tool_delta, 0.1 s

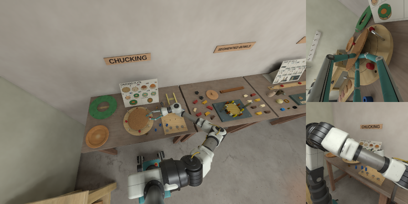R -60 904 401, -94 30 -15, 30 95 5, 0, tips 0 -10 198, 4 3 199, -3 3 198. Base. Head -10 58. Camera 1004, 0 85 53, 100 0 0

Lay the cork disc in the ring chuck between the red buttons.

R500515501486500500502t500508498i489492495m512492495 E500500
